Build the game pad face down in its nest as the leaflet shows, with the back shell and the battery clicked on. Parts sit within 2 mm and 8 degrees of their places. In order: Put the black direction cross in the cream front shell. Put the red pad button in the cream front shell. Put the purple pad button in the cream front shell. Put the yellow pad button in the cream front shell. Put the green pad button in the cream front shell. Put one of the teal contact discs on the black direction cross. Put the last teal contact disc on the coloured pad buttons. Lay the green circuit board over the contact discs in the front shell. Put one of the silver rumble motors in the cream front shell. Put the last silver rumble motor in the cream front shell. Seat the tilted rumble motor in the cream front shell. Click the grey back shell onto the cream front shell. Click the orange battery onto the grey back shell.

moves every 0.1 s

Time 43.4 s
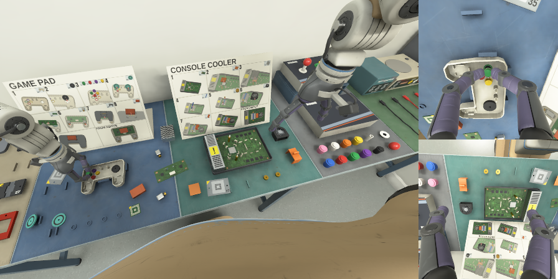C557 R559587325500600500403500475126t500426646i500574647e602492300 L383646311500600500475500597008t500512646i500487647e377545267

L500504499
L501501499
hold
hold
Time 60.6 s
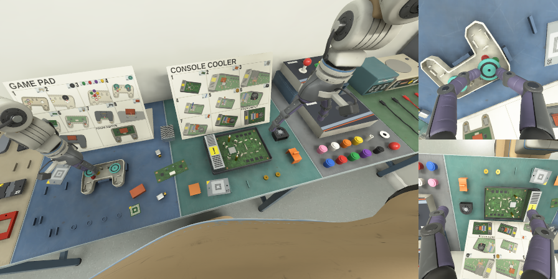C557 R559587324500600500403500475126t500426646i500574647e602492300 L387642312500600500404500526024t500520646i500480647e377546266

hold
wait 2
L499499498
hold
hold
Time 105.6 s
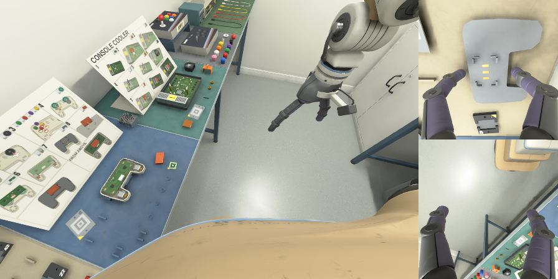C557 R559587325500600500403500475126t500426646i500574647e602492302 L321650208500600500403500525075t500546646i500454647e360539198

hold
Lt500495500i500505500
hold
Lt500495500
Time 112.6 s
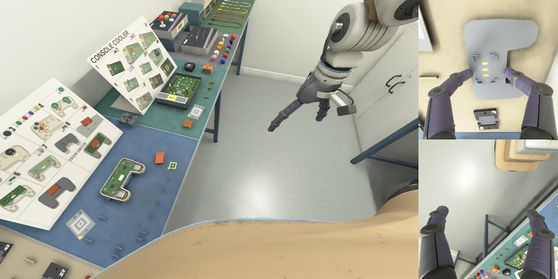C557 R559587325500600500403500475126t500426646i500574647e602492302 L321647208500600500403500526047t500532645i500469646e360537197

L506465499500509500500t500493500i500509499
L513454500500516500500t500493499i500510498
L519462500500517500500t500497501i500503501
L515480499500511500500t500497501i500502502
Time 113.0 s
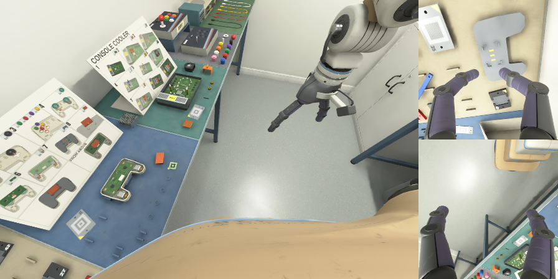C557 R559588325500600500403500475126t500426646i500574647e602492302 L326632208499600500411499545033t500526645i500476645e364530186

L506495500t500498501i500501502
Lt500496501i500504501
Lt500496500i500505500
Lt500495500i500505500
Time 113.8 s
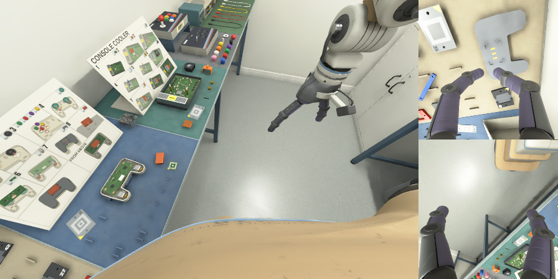C557 R559588325500600500403500475126t500426646i500574647e602492302 L327632208500600500411500546013t500516646i500486647e365529185

L501497500t500515500i500484500
L501496499t500527500i500471500
L501496499t500526500i500472500
hold
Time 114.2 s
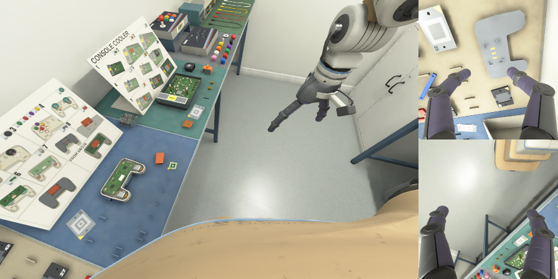C557 R559588325500600500403500475126t500426646i500574647e602492302 L327631208500600500411500546066t500542646i500460647e365529185

Li500491499
hold
L501499499
L496506499500497500500
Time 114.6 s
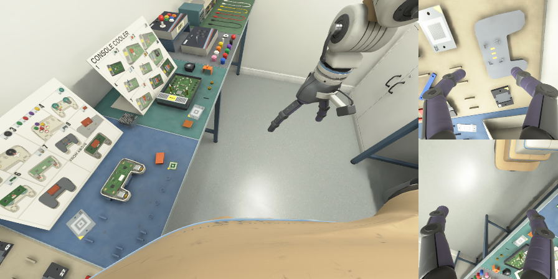C557 R559588325500600500403500475126t500426646i500574647e602492302 L326632208500600500411500546075t500546646i500454647e365529185

L489517499500492500500
L487523498500487500500
L490525498500483501500
L495517499500487501500
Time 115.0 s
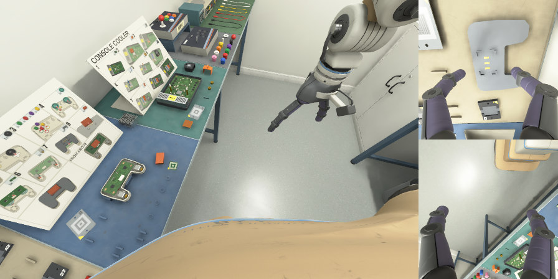C557 R559588325500600500403500475126t500426646i500574647e602492302 L322642208500600500404500527075t500546646i500454646e362534193

L500505499
hold
hold
L501508499
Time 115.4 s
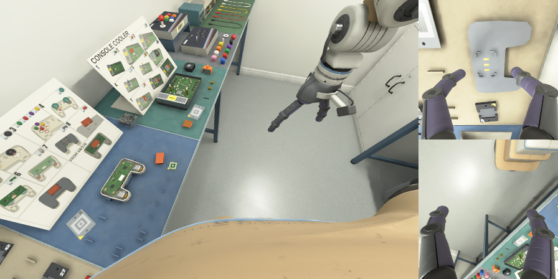C557 R559588325500600500403500475126t500426646i500574647e602493302 L321643208500600500403500525075t500546646i500454646e361535194

L501518499500499500500
L501517499
L501510499
L502504499
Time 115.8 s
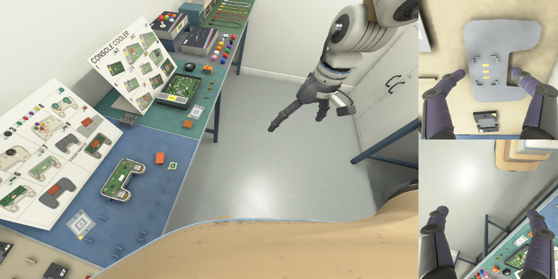C557 R559588325500600500403500475126t500426646i500574647e602492302 L322650208500600500403500525075t500546646i500454646e360538199

hold
hold
hold
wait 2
Lt500495500i500505500
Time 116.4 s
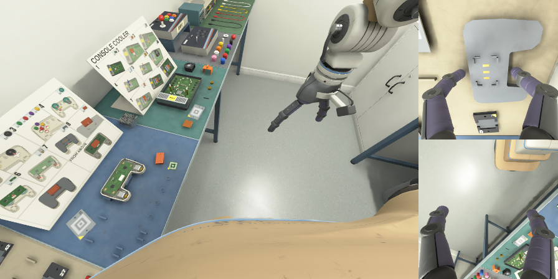C557 R559588325500600500403500475126t500426646i500574647e602492302 L322650208500600500403500525075t500546646i500454646e360538200

hold
Li500505500
Lt500496500i500505500
Lt500495500i500505500
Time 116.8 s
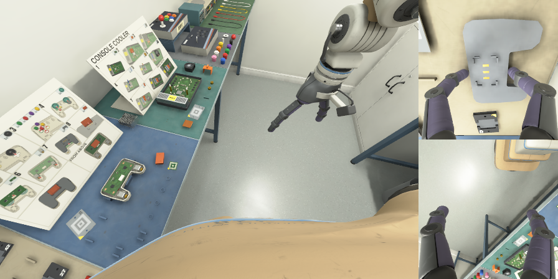C557 R559588325500600500403500475126t500426646i500574647e602492302 L322650208500600500403500525064t500540646i500460646e360538200

Li500505500
Li500505500
Lt500488498i500518497
Lt500480495i500530492
Lt500478495i500532492
Lt500482496i500526494
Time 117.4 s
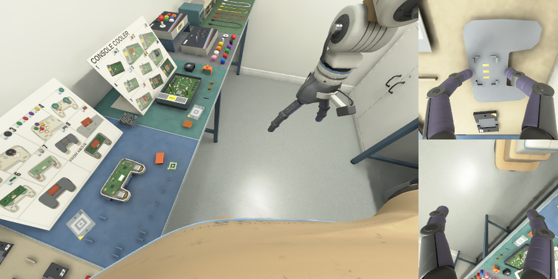C557 R559588325500600500403500475126t500426646i500574647e602492302 L321650207500600500403500524047t500531645i500468645e359538199

L500500500t500488498i500521495
Lt500487497i500522494
Lt500486497i500523494
L500499500t500485496i500525493
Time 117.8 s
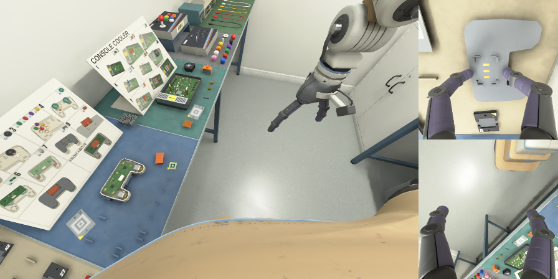C557 R559588325500600500403500475126t500426646i500574647e602492302 L321650208500600500403500525047t500531645i500468646e359538199

Li500526492
Lt500484496i500528492
Lt500483495i500529491
L502498499t500482495i500530490
hold
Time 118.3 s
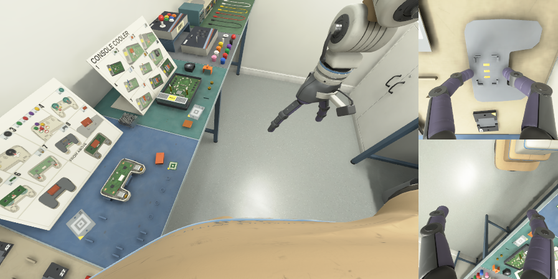C557 R559588325500600500403500475126t500426646i500574647e602492302 L321650208500600500403500524047t500532645i500468646e360537199

L501497500
L501496500
hold
L502496499
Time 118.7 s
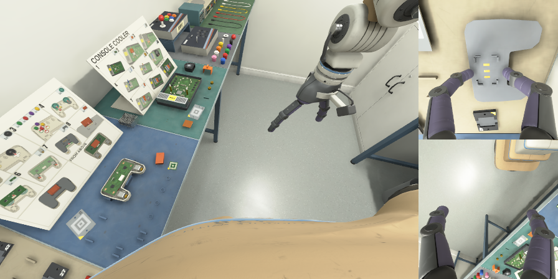C557 R559588325500600500403500475126t500426646i500574647e602492302 L321649208500600500403500525047t500532645i500468646e360537199

L502495499
L501494499
L501495499
L501496499
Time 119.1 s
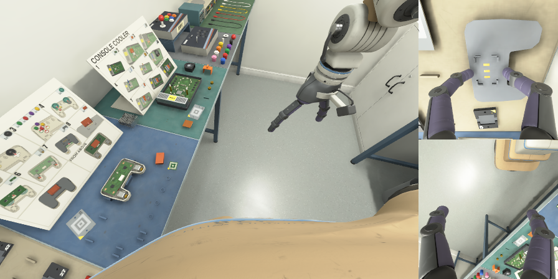C557 R559588325500600500403500475126t500426646i500574647e602492302 L321648208500600500403500524047t500532645i500468646e360536197

hold
hold
hold
L503480500500504500500e502489490
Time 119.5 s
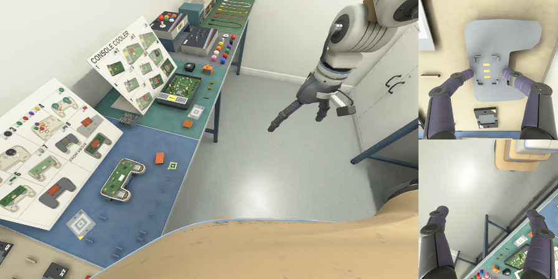C557 R559588325500600500403500475126t500426646i500574647e602492302 L322647208500600500403500525047t500532645i500468646e360536197

L507461500500509500500
L522453500500516500500
L538456501500524500500
L551470501500529500500
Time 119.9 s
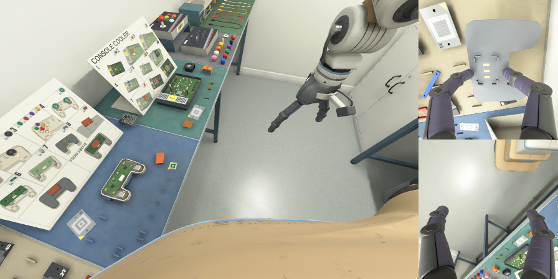C557 R559588325500600500403500475126t500426646i500574647e602493302 L332629208499600500414499551046t500532645i500468646e366526184

L561485502500531499500
L565495504500534499500e517486479
L566499507500536499500e512492486
L561499516500537499500e502498499
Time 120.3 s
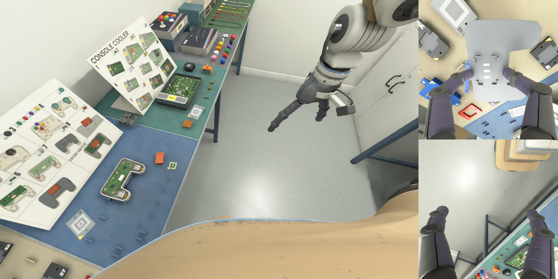C557 R559588325500600500403500475126t500426646i500574647e602492302 L359627211499600499450500587046t500532645i500468646e373519175

L557499528500539499500e490505513
L545499542500539499500e478515528
L534499553500540499500
L526499558500541499500
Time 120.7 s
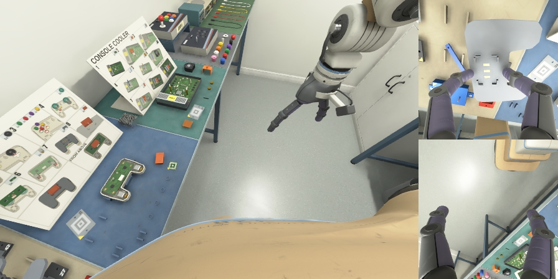C557 R558588325500600500403500475126t500426646i500574647e601492302 L377627230499600500507500600046t500532645i500468646e365525186

L523499559500541499500
L522499561500542499500
L521499560500540500500
L522498560500539500500e498523570
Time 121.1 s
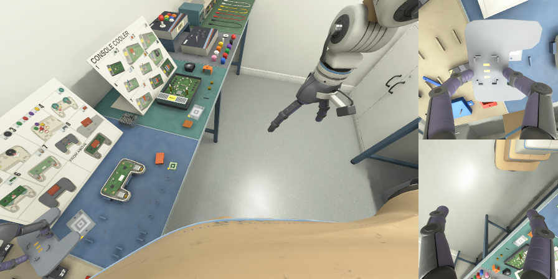C557 R559588325500600500403500475126t500426646i500574647e602492302 L386627257500600499564500577046t500532645i500468646e357539213

L522498560501539500500e505509570
R501499499 L521498560501538500500e511498568
L521499560501537500500e517488567
L521499559500534500500e523482564
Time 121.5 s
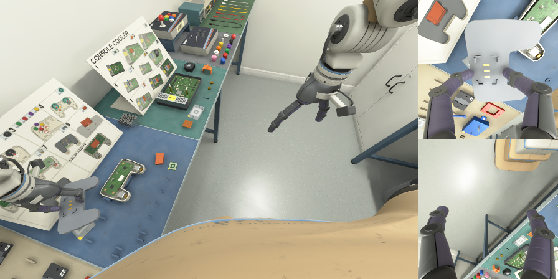C557 R559588325500600500403500475126t500426646i500574647e602492302 L394627283500600499595500530046t500532645i500468646e362539243

L520499560501532500500e528485558
L520505559501531500500
L519513553501527500500
L514525538501521500500
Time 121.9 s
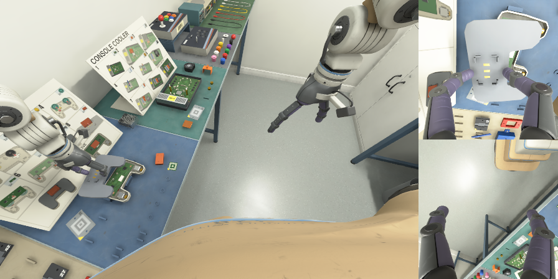C557 R559588325500600500403500475126t500426646i500574647e602492301 L402632307500600499599500488046t500532645i500468646e375537266

L507530519501514500500
L503521507
L501508500501502500500
hold
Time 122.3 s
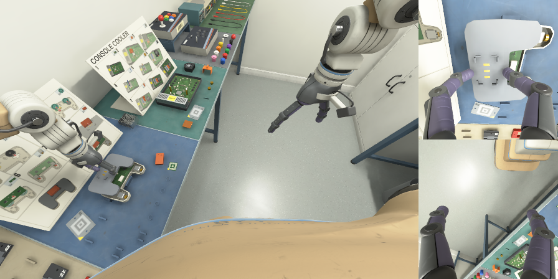C557 R559588325500600500403500475126t500426646i500574647e602492301 L403639311500600499598500478046t500532645i500468646e381542271

hold
hold
hold
L499499498
hold
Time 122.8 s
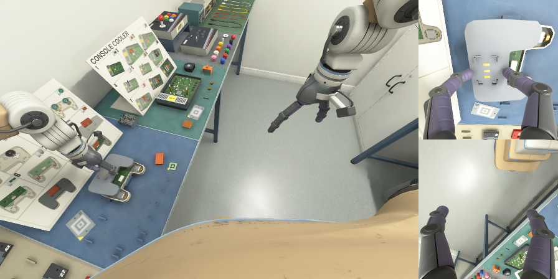C557 R559588325500600500403500475126t500426646i500574647e602493301 L403640311500600500598500479046t500532645i500468646e381542271

hold
hold
L509501496500502500500
L518503494500505500500
L520504493500506500500
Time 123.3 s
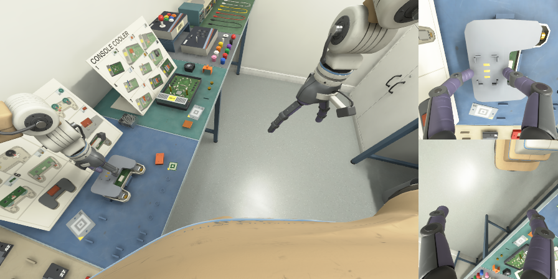C557 R559588325500600500403500475126t500426646i500574647e602492301 L407641310500600500597500475046t500532645i500468646e382543271

L518504494500505500500
L511503496
L504501498500501499500
L500502498
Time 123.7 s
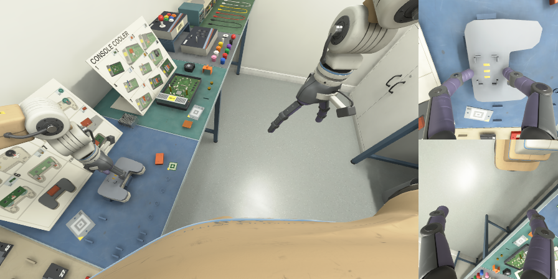C557 R559588325500600500403500475126t500426646i500574647e602492301 L412642308500600500596500471046t500532645i500468646e383544273

L499504498
hold
hold
hold
L500503499t500471490i500543481
